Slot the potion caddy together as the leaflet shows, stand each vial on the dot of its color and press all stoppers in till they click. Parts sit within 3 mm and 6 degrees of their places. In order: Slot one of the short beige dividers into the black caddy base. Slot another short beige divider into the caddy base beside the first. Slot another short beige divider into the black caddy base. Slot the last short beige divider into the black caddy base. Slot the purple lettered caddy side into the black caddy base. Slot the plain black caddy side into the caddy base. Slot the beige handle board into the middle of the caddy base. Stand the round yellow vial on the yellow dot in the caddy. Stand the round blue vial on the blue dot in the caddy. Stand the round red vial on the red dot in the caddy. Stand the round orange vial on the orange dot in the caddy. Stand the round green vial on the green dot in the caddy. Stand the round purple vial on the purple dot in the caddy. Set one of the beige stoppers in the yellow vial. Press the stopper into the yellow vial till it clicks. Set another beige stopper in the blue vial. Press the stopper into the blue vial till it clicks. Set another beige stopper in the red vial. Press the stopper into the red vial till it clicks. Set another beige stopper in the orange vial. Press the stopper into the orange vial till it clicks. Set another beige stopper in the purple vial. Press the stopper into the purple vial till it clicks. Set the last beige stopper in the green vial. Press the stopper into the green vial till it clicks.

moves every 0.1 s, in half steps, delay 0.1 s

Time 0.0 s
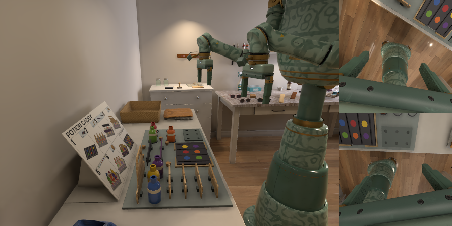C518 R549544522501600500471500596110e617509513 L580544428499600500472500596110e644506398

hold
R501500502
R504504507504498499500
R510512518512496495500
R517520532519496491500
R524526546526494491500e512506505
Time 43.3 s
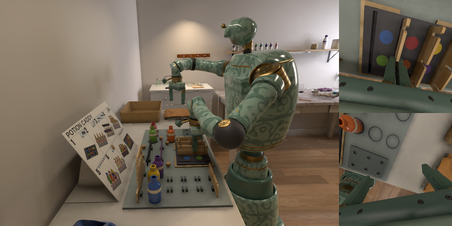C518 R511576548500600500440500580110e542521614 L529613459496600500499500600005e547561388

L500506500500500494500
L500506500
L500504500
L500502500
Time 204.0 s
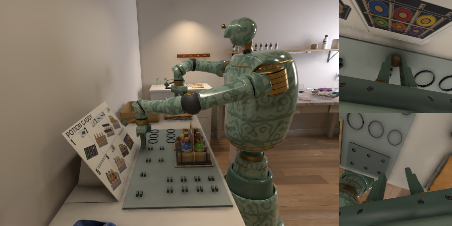C518 R514582548501600500441501580042e542522614 L464618482500600500499500600020e524550442

L521418500
L548402498
L577400497
L596406489e502442416
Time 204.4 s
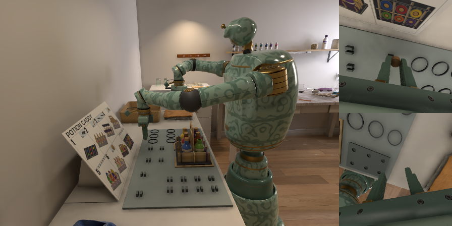C518 R514582548501600499441501580042e542522614 L469603482498600500499500600020e522544432

L602412483
L607412477
L607416471
L611434460
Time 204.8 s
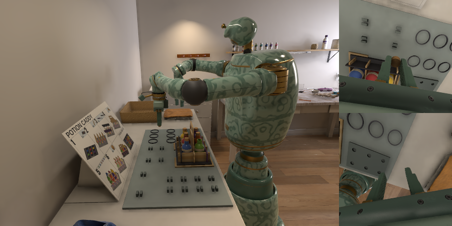C518 R514582548501600499441501580042e542522614 L489584479498600501499499600020e524531414

L613456450
L612478440
L610490432e546486421
L604498424e554498416
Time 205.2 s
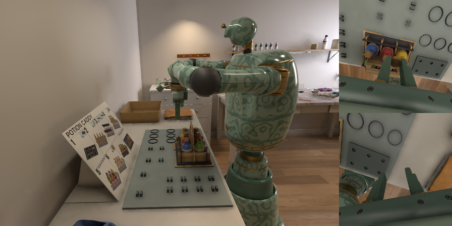C518 R514582548501600499441501580042e542522614 L512574469498600501499499600020e531522398

L591504425
L570522437
L544542457
L523552478
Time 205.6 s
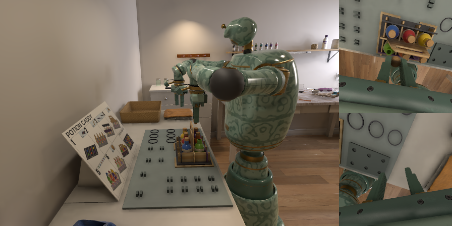C518 R514581548501600499441501580042e542522614 L531576454499600501499499600020e542522383

L509550492
L502534499
L500518500
hold
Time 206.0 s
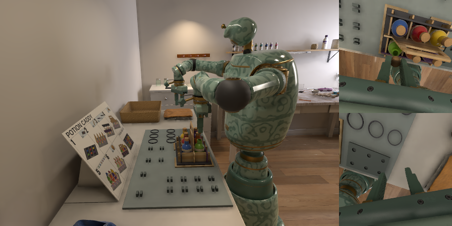C518 R514582548501600500441501580042e542522614 L534586452500600500499500600020e545529380

hold
hold
L503506500
L503514500500498500500
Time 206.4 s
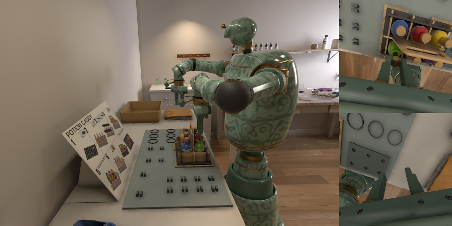C518 R514582548501600500441501580042e542522614 L534587452499600500499500600020e545530380

L501520502
L500518500
L502516499
L500512500498500501500
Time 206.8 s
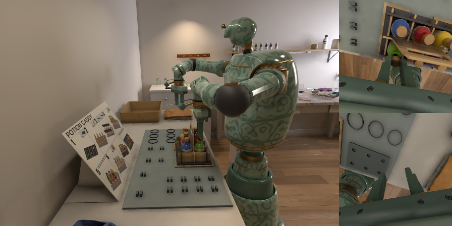C518 R514582548501600500441501580042e542522614 L534591452500600500498500600020e545532380

L500514500
L500516500
L502516499
L502516499
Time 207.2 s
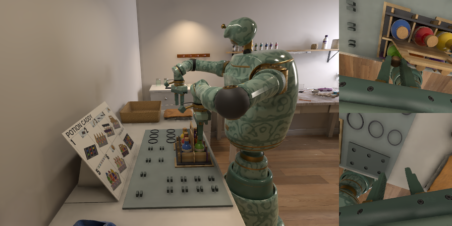C518 R514582548501600500441501580042e542522614 L534594452499600500498500600020e545534380

L502514499
L503516500
L500518500
hold
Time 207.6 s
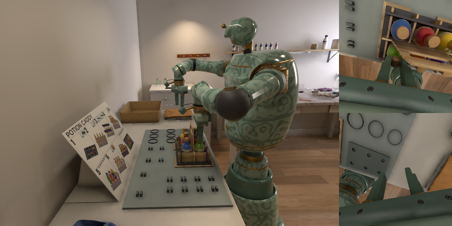C518 R515582548501600500441501580042e542522614 L534595452499600500498500600020e545535380

L502508499
L502502499
hold
hold
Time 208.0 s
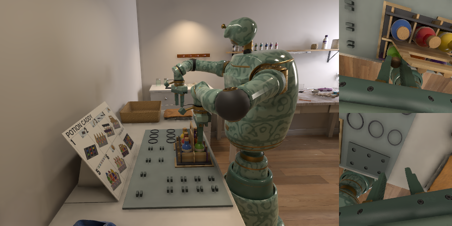C518 R514582548501600500441501580042e542522614 L534596452499600500498500600020e545535380

hold
L500506500
L500512500502502499500
L502514499
L502516499
L500518500
